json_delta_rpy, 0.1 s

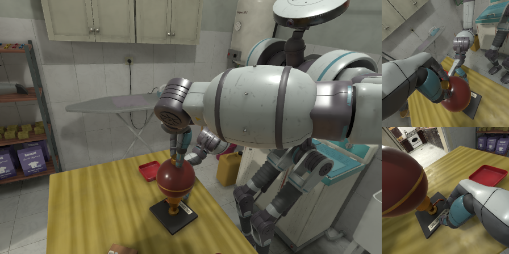R 579 132 35, 19 74 -64, 86 -45 -26, 13, tips 22 35 154, 23 81 155, 9 54 93. L 611 184 252, 0 0 -100, 20 98 0, 27, tips 21 -32 153, 30 -78 155, 5 -80 154. Camera 778 709 639, -31 -83 -45, -95 31 9

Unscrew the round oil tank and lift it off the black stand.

{"right": {"grip": 0.23}, "left": {"position": {"x": -0.4, "y": -0.3, "z": 0.0}, "rotation": {"roll": 0.2, "pitch": -0.1, "yaw": 2.8}, "grip": 0.10}}
